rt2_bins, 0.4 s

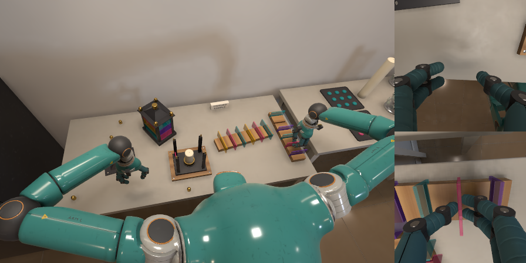R 358 -485 53, 0 0 -100, -100 9 0, 2, tips 0 -10 146, 12 9 147, -12 9 147. L 340 312 123, 0 1 -100, -9 -100 -1, 46, tips 0 32 145, 12 -31 147, -12 -31 147. Base. Camera -83 189 953, 57 -19 -80, -27 -96 3

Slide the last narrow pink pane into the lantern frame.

0 129 146 149 127 126 142 254 128 147 115 128 114 120 128 114 119 128 128 128 128 128 128 162 128 128 128 128 128 128 128 128 128 128 128 128
